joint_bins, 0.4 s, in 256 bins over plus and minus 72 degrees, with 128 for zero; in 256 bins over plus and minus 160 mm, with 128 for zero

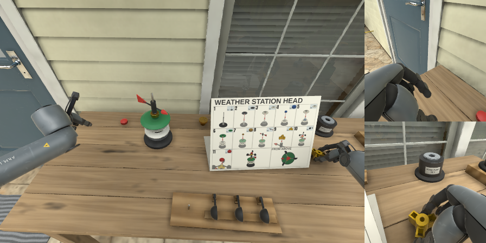R joints 10 56 -13 72 57 -36 49, 610 -552 783, 29 41 -87, 74 -67 -6, 19, tips 15 21 124, 26 70 125, 6 44 67, -13 40 59. L joints 5 76 -22 113 25 -63 131, 591 442 923, 53 -24 -82, -30 -95 9, 17, tips 17 -23 123, 26 -70 125, 6 -44 75, -13 -40 67. Torso joints 644. Base. Head 5 44. Camera 132 6 1403, 72 6 -69, 8 -100 0

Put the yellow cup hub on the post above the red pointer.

123 137 132 141 131 122 135 11 128 128 128 128 128 128 128 128 126 128 129 127 128 128 128 128 128 128 128 46 128 128 128 128 128 128 128 128 128 128 128 128 127 128 128 128 128 128
